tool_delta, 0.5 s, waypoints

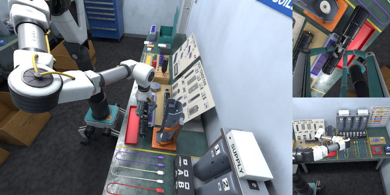R 7 641 457, 0 100 -2, -100 0 3, 31, tips 0 -33 198, 9 15 196, 2 15 192. Base. Camera 754, 3 74 68, 100 -4 0

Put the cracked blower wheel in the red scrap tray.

R491555530500500500485t500537489i476475485m513476490 B500500500
